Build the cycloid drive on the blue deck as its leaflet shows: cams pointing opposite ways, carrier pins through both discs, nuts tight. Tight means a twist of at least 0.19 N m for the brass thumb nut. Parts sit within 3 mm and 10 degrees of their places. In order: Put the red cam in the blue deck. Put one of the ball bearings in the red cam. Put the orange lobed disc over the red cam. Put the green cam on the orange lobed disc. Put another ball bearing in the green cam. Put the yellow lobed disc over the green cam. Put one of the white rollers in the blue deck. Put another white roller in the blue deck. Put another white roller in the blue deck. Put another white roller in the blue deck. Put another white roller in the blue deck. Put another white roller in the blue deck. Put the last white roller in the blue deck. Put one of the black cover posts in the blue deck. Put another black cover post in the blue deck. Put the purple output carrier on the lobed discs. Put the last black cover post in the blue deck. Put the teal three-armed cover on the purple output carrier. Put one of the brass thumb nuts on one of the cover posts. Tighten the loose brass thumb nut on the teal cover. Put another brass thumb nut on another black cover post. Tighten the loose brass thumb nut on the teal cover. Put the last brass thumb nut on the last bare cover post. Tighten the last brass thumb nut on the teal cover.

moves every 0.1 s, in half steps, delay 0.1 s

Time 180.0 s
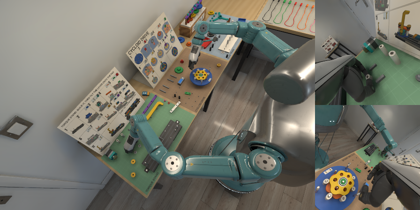C561 R530698426500600500450500414010t518529606i517565608m506543574e609661445 L435729311500600500555500583003t518467606i518443608m507456567e495669277

L500474500i501504498m500500499
L500454500
L500440500
L500430502m500500499
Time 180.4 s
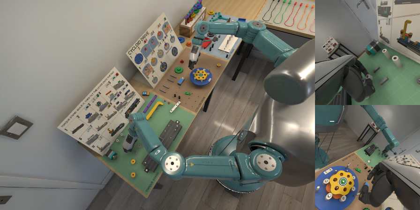C561 R530698426500600500450500414010t518529606i517565608m506543574e609661445 L435720311500600500555500583002t518467606i519443608m507456566e494665275

L505428503500502498500
L516430512500508498500
L528434524500514500500
L546448540500522500500e500472488
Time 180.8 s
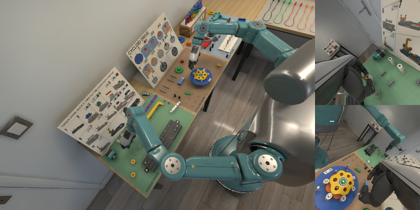C561 R530698426500600500450500414010t518529606i517565608m506543574e609661445 L438706314500600500560500580002t518467606i519443608m507456565e494658274

L562462554500532500500e500474488
L574478562500538500500e501472492
L578488566500540500500e502466500
L580494567500540498500e502472512
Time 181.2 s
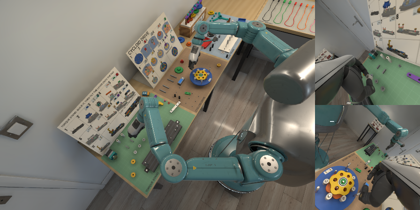C561 R530698426500600500450500414010t518529606i517565608m506543574e609661445 L452700326499600500578501562002t518467606i519443608m507456565e494652272

L583494569500540498500e501484520
L581496569500540498500e501488522
L581494569500540498500e502482530
Re502492502 L581494569500542498500e507472533
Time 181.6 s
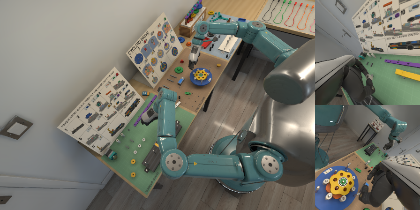C561 R530698426500600500450500414010t518529606i517565608m506543574e609661445 L469699341500600499593500537002t518467606i519443608m507456565e494649277

L580494567500542498500e505478536
L580492567502540500500e505488538
L578494568502540500500e506494542
L574494562500536498500e508492543
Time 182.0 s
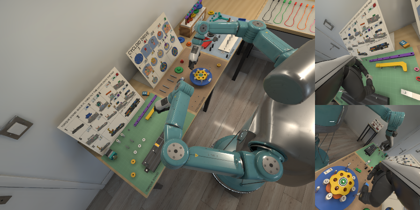C561 R530698426500600500450500414010t518529606i517565608m506543574e609660445 L486697355499600500600501508002t518467606i519443608m507456565e496645285

L565496555500532498500e510492543
L546496540502524500500
L530498524502516500500
L514500510
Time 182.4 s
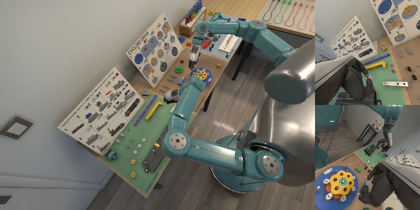C561 R530698426500600500450500414010t518529606i517565608m506543574e609660445 L497697363500600500599500489002t518467606i519443608m507456565e497644292

hold
L500500500
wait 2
B500497500
B500489500
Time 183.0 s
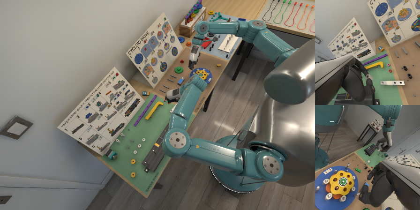C561 R530698426500600500450500414010t518529606i517565608m506543574e610660445 L498697364500600500599500489002t518467606i519443608m507456565e497644293

B500477500
B501464500
B501454500
L501500504498500500500 B501446500
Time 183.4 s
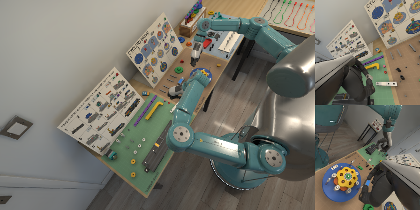C561 R537698436500600500450500414010t518529606i517565608m506543574e617660457 L504697374500600500599500489002t518467606i519443608m507456565e505644304

Lt499498498m500500499 B501441500
B501437500
B501437500
B501439500
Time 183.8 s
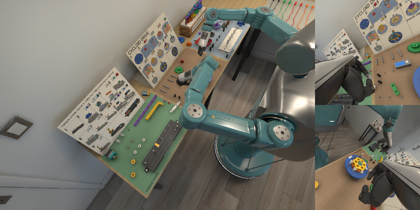C561 R551698458500600500450500414010t518529606i517565608m506543574e632660480 L518697396500600500599500489002t518466606i519443608m507456564e520644328

L500500498 B501443500
B501450501
B501458501
B500469500
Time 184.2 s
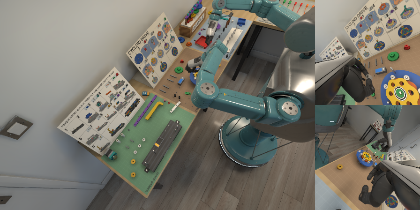C561 R564698478499600500450499414010t518529606i517565608m506543574e644660499 L531697417500600499599500489002t517466606i519443608m507456564e532644346

B500481500
B500492500
hold
hold
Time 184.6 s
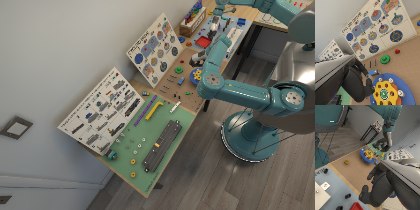C561 R568698484500600500450500414010t518529606i517565608m506543574e647660503 L535697422500600500599500489002t517466606i519443608m507456564e535644351

hold
hold
hold
hold
L507502495
